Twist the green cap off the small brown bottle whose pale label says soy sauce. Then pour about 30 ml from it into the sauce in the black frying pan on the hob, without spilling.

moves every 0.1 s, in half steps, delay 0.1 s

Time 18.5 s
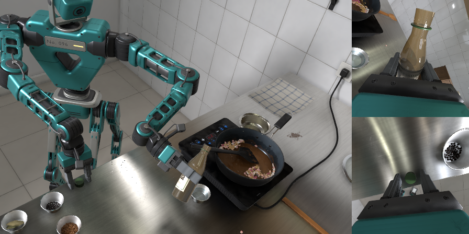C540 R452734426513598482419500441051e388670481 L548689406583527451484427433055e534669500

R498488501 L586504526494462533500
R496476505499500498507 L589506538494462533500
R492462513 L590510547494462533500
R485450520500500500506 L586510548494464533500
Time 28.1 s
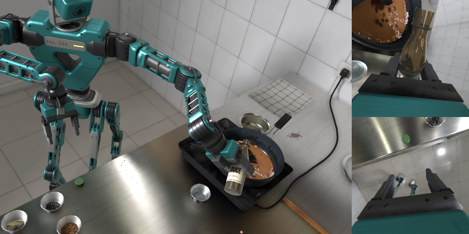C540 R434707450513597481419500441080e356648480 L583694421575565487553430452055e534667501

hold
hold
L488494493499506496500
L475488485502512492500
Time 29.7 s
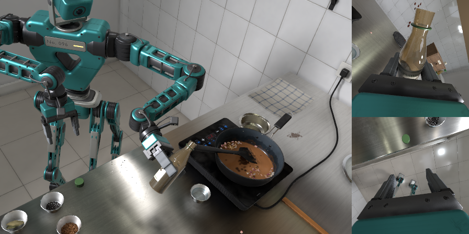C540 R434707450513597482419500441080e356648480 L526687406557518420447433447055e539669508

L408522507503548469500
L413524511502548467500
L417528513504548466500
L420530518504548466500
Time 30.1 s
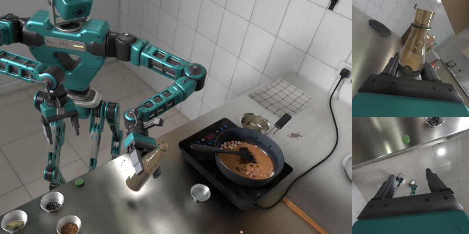C540 R434707450513597482419500441080e356648480 L506692408528510404417452471055e541671511

L421532520502548467500
L421532520502548467500
L421534522504548466500e502498506
L422534524505548468500e503492505
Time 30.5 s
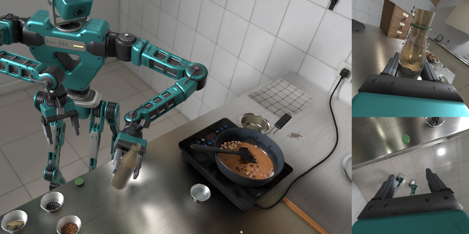C540 R434707450513597482419500441080e356648480 L488699412494509401403476504055e543672515

L430536521502544472500
L442542518502536474500
L457546515502526482500
L471544510502518489500
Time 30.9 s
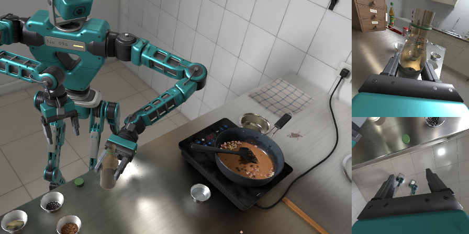C540 R434707450513597482419500441080e356648480 L474708417467516407406497533055e543672515

L486540505501510494500
L498530501
L498518501
L500508500
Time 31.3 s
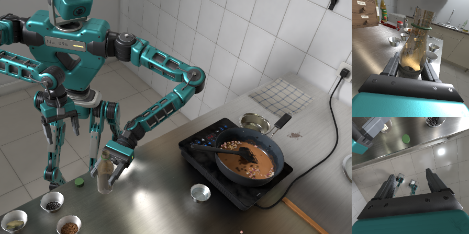C540 R434707450513597482419500441080e356647480 L471716418462517409408500539055e542675513

hold
hold
hold
hold
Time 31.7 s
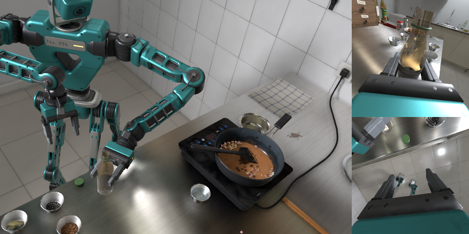C540 R434707450513597481419500441080e356647480 L471717418462517409408500539055e541676512

hold
hold
L500502500500500500524
hold
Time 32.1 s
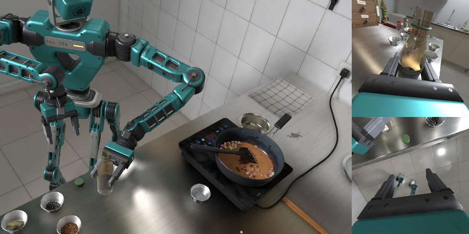C540 R434707450513597481419500441080e356648480 L471717418462517409408500539055e541676512

hold
hold
hold
hold
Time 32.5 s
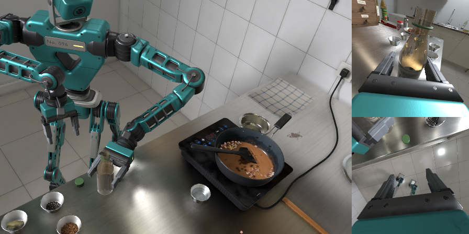C540 R434707450513597482419500441080e356648480 L471717418462517409408500539079e541676512

L502498503500500500509
L506496515
L512492528500500500507
L520486547
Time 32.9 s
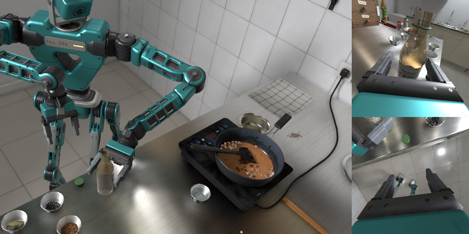C540 R434707450513597482419500441080e356648480 L472716420462517409408500539092e542675514

L526480560
L528470566
L525464561
L519466545
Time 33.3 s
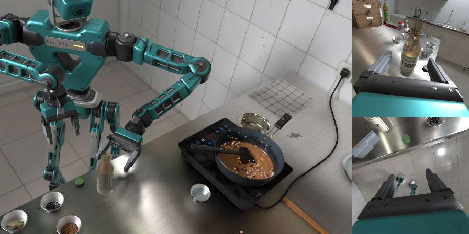C540 R434707450513597482419500441080e356648480 L478711433462517409408500539094e547673527

L511476527
L505490511
hold
L500500500
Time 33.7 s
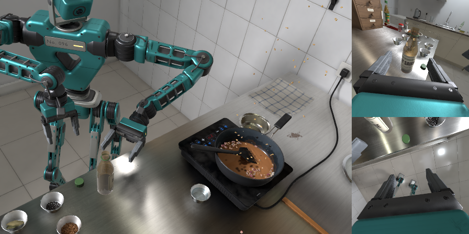C540 R434707450513597482419500441080e356648480 L480707438462517409408500539094e549671537

hold
hold
hold
hold
